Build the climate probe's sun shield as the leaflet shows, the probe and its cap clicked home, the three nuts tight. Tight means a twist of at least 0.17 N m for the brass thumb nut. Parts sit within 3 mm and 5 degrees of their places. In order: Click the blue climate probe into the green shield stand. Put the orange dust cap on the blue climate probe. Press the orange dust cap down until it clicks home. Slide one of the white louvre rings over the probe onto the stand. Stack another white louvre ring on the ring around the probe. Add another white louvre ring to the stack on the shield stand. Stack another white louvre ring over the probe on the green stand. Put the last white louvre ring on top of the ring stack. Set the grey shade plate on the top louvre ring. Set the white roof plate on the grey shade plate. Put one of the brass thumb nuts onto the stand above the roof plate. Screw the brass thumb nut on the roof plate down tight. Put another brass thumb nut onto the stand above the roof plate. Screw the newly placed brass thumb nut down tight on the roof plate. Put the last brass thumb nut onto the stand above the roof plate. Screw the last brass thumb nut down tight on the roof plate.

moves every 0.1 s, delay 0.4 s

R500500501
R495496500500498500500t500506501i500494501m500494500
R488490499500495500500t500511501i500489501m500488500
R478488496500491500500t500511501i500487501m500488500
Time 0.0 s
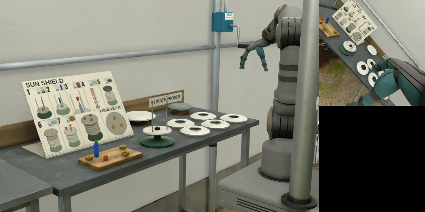C513 R588551629500600500425500566080t513490603i518589604m503590605e593516538

R470491494500488500500t500512500i500489500m500488500
R460499489499485500500t500511500i500489500m500488500
R450506484499483499500t500512500i500490500m500488500
R444512480500482499500t500512500i500490500m500489500
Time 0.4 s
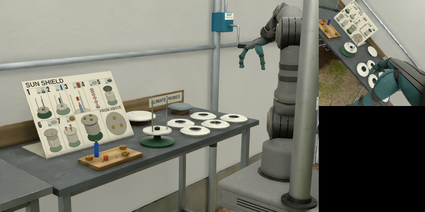C513 R583548628500600500421500561064t513501605i518576606m503578605e593516539

R442515477500482500500t501516498i500491499m500495499
R443517474500482501500t500499500i500498500m500498500
R445518473500483501500t500501500i500499500m500498500
R446519471500483500500t501515497i500488498m500494499
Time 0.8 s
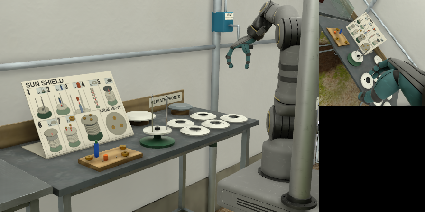C513 R565550622501600500409501542036t513515605i518564606m503564605e593516537

R447519470500484500500t503533487i499477492m500488496
R448519468499484501500t500497500i500502500m500500501e498500498
R449519467499485501500e497500500
R450520466500485501500m500506502
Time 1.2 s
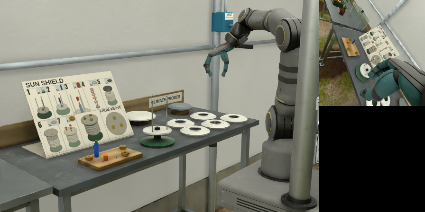C513 R547556612501600500403501524027t513521604i518559605m503561605e593516534

R450520465500486501500
R451519464500486502500
R452519463499487502500
R453519462500487502500
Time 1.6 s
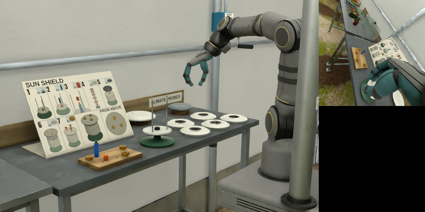C513 R528563600501600500400501505026t513521604i518559605m503560606e593516534

R454519461500487502500
R454519460500488503500
R455518459499488503500
R456518458499489503500
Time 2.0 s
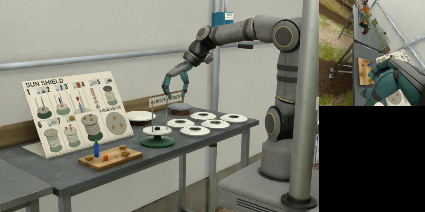C513 R508571584499600500401499486030t513518604i518561605m503561605e592516538

R457517457499489503500
R457517457499489503500
R457517457499489503500
R458517456498490503500
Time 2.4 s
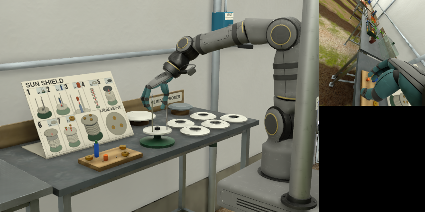C513 R494577571497600499404497473031t513518604i518561605m503561605e588516547

R458517455498490504500
R459516454498490504500
R459516454498491504500
R461515455498491504500
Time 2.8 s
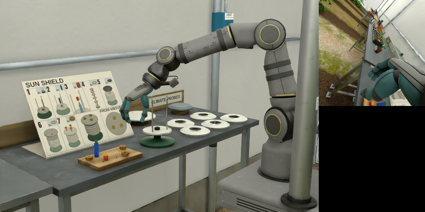C513 R477585552494600497409493458031t513518604i518561605m503561605e579519558

R462514458499492503500
R468512465499493503500
R475509474499495502500
R485506486499497502500
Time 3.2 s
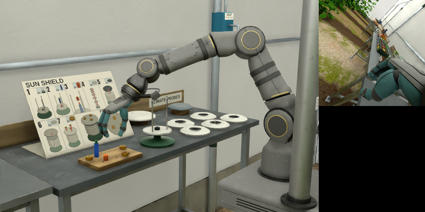C513 R464590536490599494415489449031t513518604i518561605m503561605e564526563

R493502495
R498500500
hold
hold
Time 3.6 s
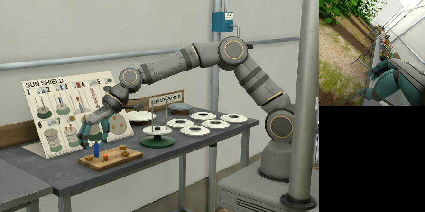C513 R453594525489599492419486443031t513518604i518561605m503561605e553533561

hold
hold
R501498502
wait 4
B504495499
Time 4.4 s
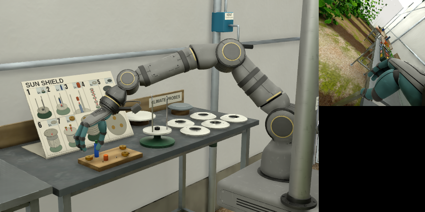C513 R453594525488599492419485443031t513518604i518561605m503561605e553533561

B511486499
B519476498
B526467497
B531459496
B536453496
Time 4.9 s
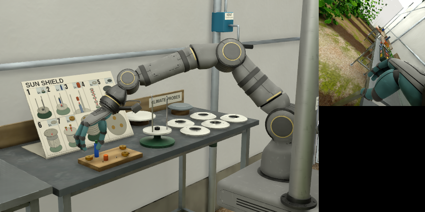C513 R453593528488599492419486443031t513518604i518561605m503561605e553533564

B539449495
B542446495
B542445495
B542446495
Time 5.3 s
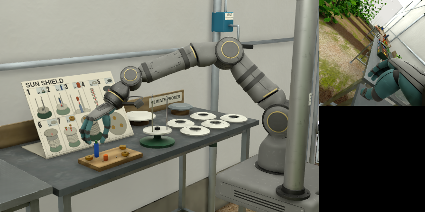C513 R454593546488599492419485444031t513518604i518561605m503561605e555533585

B539449495
B536454496
B531461497
B525468497
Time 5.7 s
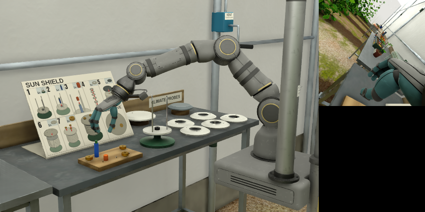C513 R457593577488599492418485445031t513518604i518561605m503561605e558533613

B518477498
B511486499
hold
hold
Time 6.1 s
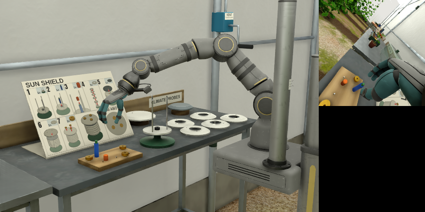C513 R459593601488599492417485446031t513518604i518561605m503561605e560533635

hold
hold
hold
R496496498499499501500
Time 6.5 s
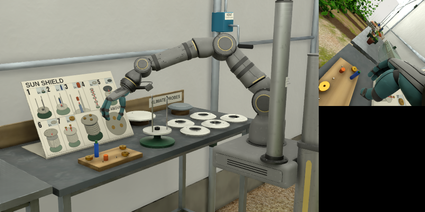C513 R459593608488599492417485446031t513518604i518561605m503561605e560533640

R489495493499498502500
R481500485499497502500
R475510479499496502500
R474519477499495501500
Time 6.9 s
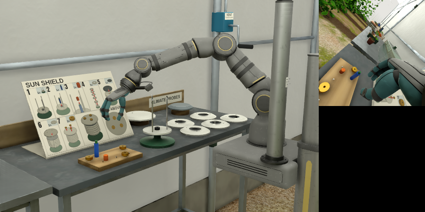C513 R459593608488599492417485446031t513518604i518561605m503561605e560533640

R477524478500495500500
R484523484501496499500
R490518489501497499500
R496510495
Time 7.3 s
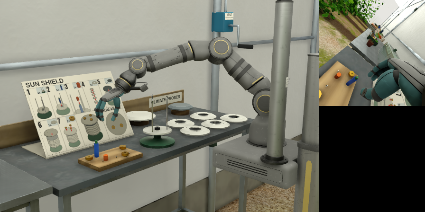C513 R451596601486599490420483442031t513518604i518561605m503561605e552541637

hold
hold
hold
hold
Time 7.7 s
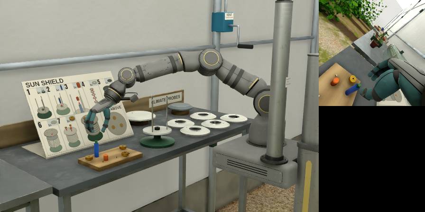C513 R446603596488599490423485438031t513518604i518561605m503561605e546548634

R499507500
R498515499
R498520498
R499519499
R500516500
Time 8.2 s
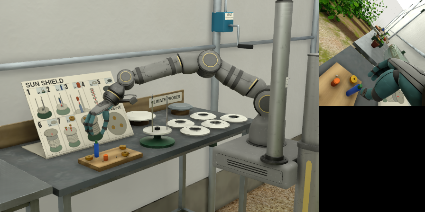C513 R446603596488599490423485438031t513518604i518561605m503561605e546549634

R500515501
R500509501
hold
R501500501
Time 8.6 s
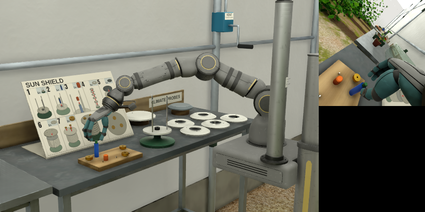C513 R445611595488599490423485438031t513518604i518561605m503561605e544552634

hold
hold
Rt500504500i500496500m500495500
hold
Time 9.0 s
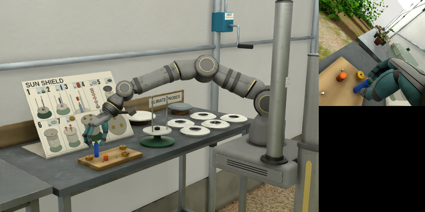C513 R445614595488599490423484438031t513518604i518561605m503561605e544553634

Rt500504500i500496500m500495500
Rt500504500i500496500m500495500
Ri500496500m500495500
Rt500503500i500496500m500495500
Rt500503500i500495500m500495500
Rt500503500i500495500m500495500
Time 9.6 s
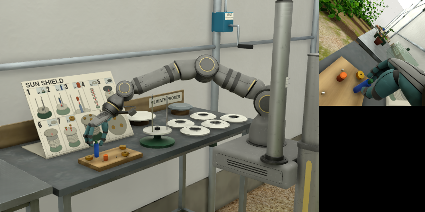C513 R445613595488599490423484438021t513522604i518556605m503555605e544553634

Rt499503500i500495500m500495500
Rt500499500i500500499m500494500
Rt500501500i500499500m500498500
Rt501507498i500495498m500499498
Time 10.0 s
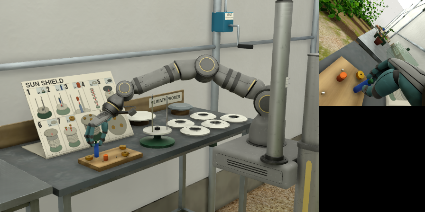C513 R445613595488599490423484438013t513525604i518551605m503549606e544553634

Rt501513497i499492498m500498498
Rt501511497
R501495501t501511497
R501487501i500492497m500497498
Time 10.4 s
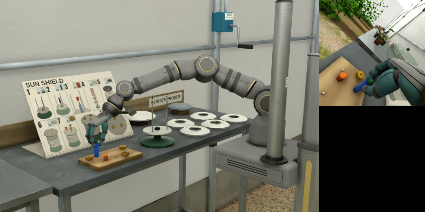C513 R445613595488599490423484438011t513524605i518550605m503546606e544553634

R502478500t501511497i500491497
R503471500501500499500
R510465500504499496500t501512496
R519459501507498492500m501497499
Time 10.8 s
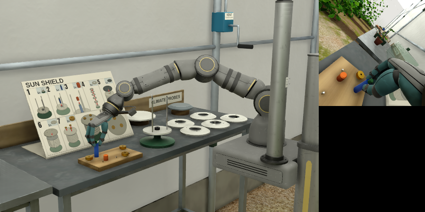C513 R445613595488599490423485438009t513526604i517550606m503546605e544552634

R529454502509496489500t501513496
R535452506510496488500t501513496i499490496
R538453511510496488500t501515495i499489495m500496498
R540454515509496490500
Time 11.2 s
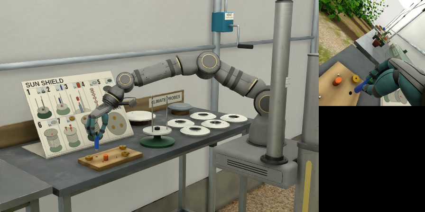C513 R448600595492600494423491437008t513527604i518549606m503546605e547546631

R541456519507496491500i499489496
R540457524505496493500t502515495
R540460529504497495500
R539462533502497498500
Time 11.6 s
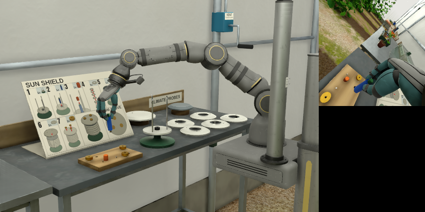C513 R460586598505600505426507434008t513527604i518549605m503546605e553537629

R538465538500496500500
R536467543497496502500
R534471547495496503500
R533475551493497505500
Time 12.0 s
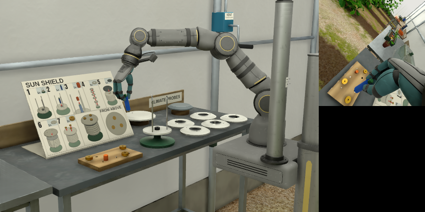C513 R474570607512599512429517431008t512527604i517549605m503546605e564528631

R531482553492497507500
R528490556490497509500
R523500553490497509500
R518511547490497509500
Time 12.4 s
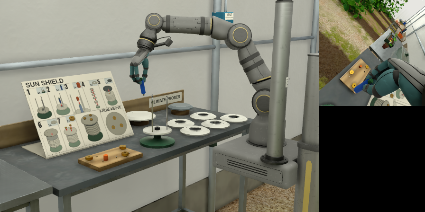C513 R487559622508599509432512428008t512527604i517549605m503546605e577521634

R512519534491497507500
R507523521493498506500
R503519510495499503500
hold
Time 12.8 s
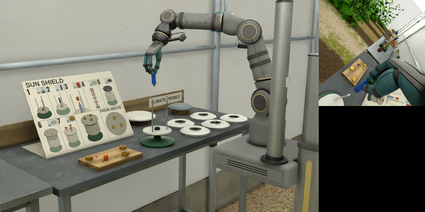C513 R497557642495600495435493424008t512527604i517549605m503546605e586519637

hold
hold
hold
hold
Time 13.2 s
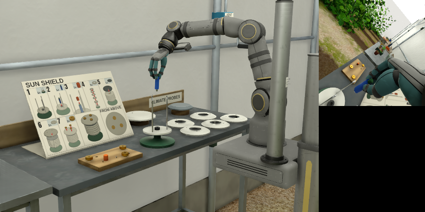C513 R498563648490599488437485424008t512527604i517549605m503546605e586519639

hold
R500500500500500501500
hold
R500500500i500488495m501497499
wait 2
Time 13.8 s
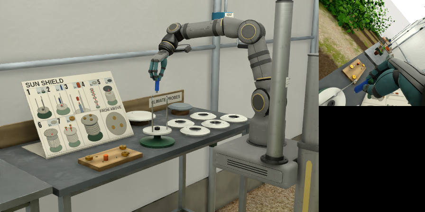C513 R498564647490599488437484424008t512527604i517549605m503546605e586519639

R499507501499500497500
R499515502499500495500
R499528503499500495500
R500537502
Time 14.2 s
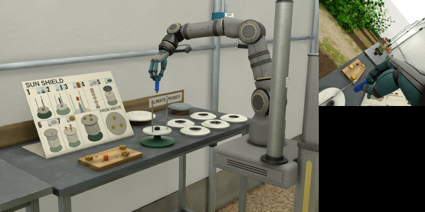C513 R498564647489599488437484424008t512527604i519548605m504546605e587519639

R501543501
R501544501
R500544501
R500543501t503515495
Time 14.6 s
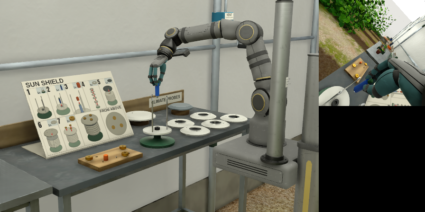C513 R498575648495599487436487424008t512527604i519548605m504546605e584521642

R500537500
R501529500
R501517500
hold
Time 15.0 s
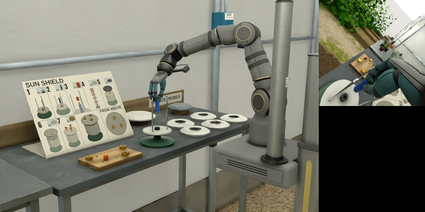C513 R498589648495599487436486424008t512527604i519548605m504546605e583523645

hold
R500499501
Rt504516495
hold
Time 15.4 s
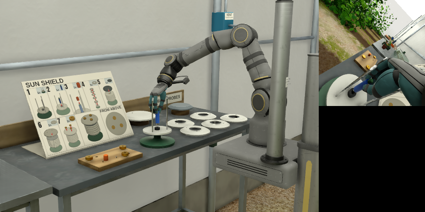C513 R498597648495599487436487424008t513527604i519548605m504546605e581524647

R500502501502500501500
R500504501503500502500
R501506501
R501506501
R501507501
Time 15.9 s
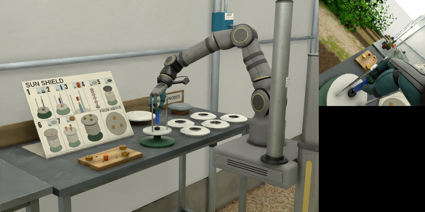C513 R498597648494599488436487424008t514527604i519549605m504546605e581524647

R500507501
R500507501
R500507501
hold
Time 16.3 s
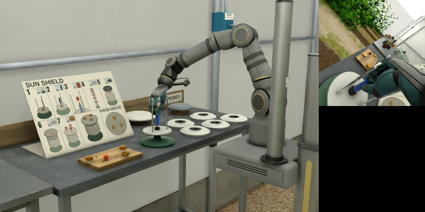C513 R498599648493599490436487424008t514527604i519549605m504546605e581524647

R500504500
hold
R500505501
R500505501
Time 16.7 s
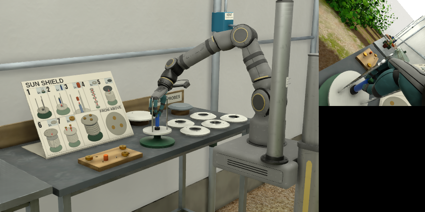C513 R498600648493599490436487424008t514527604i519549605m504546605e581524648

hold
hold
R500505501t503518493i498486494
R500507501t504524490i498482492m500495498
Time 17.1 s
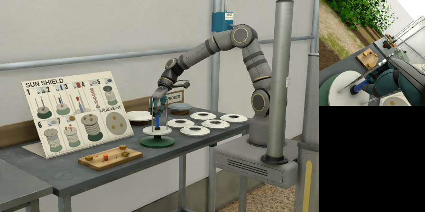C513 R498601648493599490436487424007t514527604i519549605m504546605e581524648

R500508502t504525489
R501508502m500494497
R501507502t502524489m500495498
R502508503
R502509503t501523490
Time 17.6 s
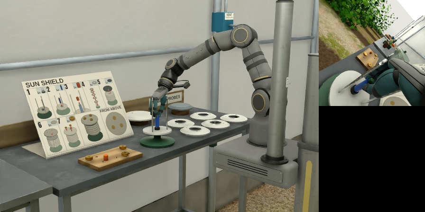C513 R498601648493599490436487424007t515528604i515550605m504545605e581524648

R502510503
Rt500522490i503480492m501493496
R501510503
hold
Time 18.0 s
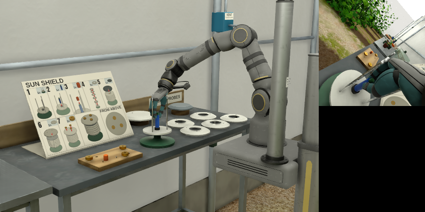C513 R498602648492599490437487424006t516529603i514551605m503545605e581524648

R501510502
hold
R501510501
hold
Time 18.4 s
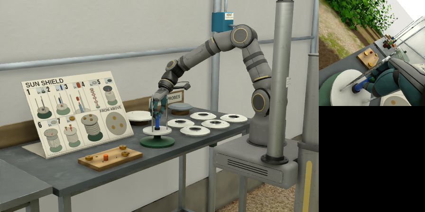C513 R498602648492599490436487424005t516531603i516552606m503544604e581525648

hold
R500501501t500510497i500489497m501497499
R500502501t500499500i500499500m500499500
R500501501i500501500m500501500
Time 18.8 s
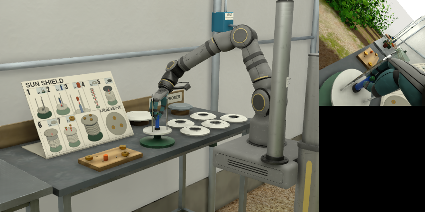C513 R499602649492599489436487424004t516532602i517553606m503544604e581525648

R501499501t499499500m500502500
R501497501t499498500i500501500m500503500
Rt499497500i500502500m500503500
Rt498492501i500504499m500512500
Ri500503498m500513500
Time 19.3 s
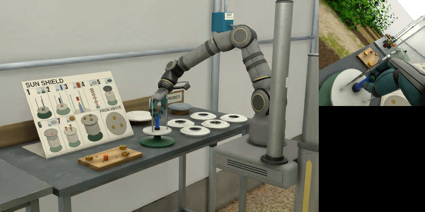C513 R498602649493599490436487424008t517530602i517556607m503545604e581525648

Rt498495502i500501499
Rt498498501m500503501
Rt498499501i501499500
R500499501i501498500
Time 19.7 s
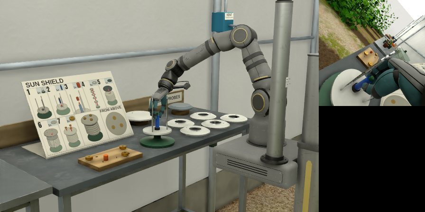C513 R499602649493599490436488424018t515525603i517558606m503553604e581524648

R500493500t499503500
R500485499t500501500i500499500m500498500
R500477498
R500470499t500499500
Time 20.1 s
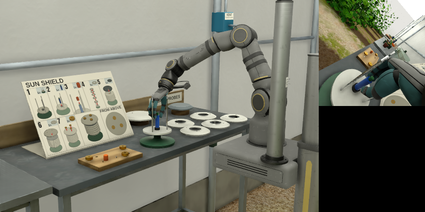C513 R499602649493599490436488424025t513521605i518558605m503559605e581524648

R500461500
R500452500
R499446499500502500500
R498445498501504500500t500497500i500503500m500503500
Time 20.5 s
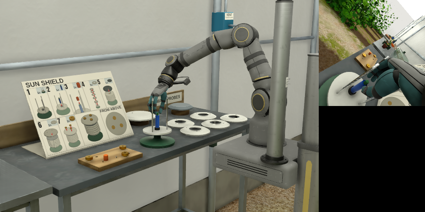C513 R498594648493599490436488424022t513522605i518557605m503557605e583523645

R494450494501509499500t500496500i500504500m500504500
R490458488502513498500
R482467479502517498500
R476475471502518498500
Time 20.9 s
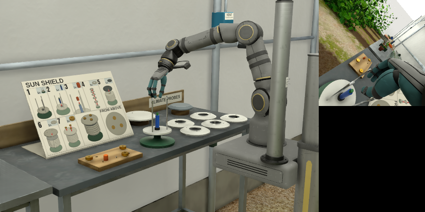C513 R498576648493599491435488425024t513521605i518558605m503557605e586520640

R470485464502520497500
R466493459502521497500
R465502456501522498500
R465509456501522499500
